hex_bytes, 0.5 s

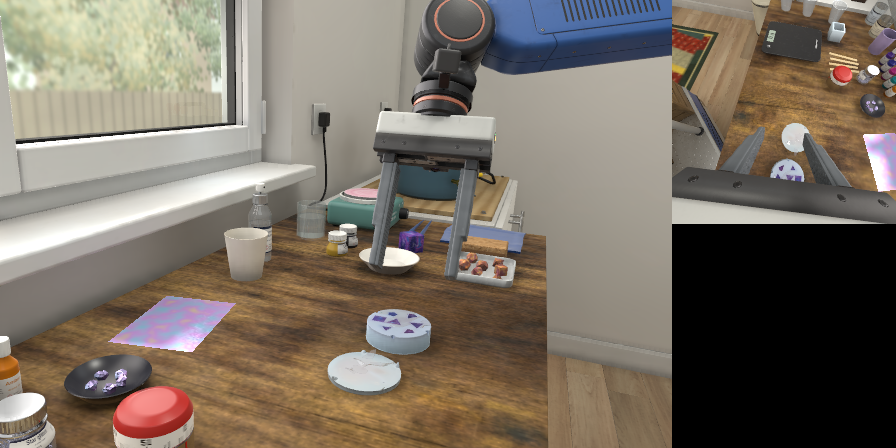R 92 178 527, -17 88 -45, -94 0 34, 70. Camera 314, 1 26 97, 100 -4 0

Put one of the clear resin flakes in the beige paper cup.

6128BEA3A88C6DD6F3739
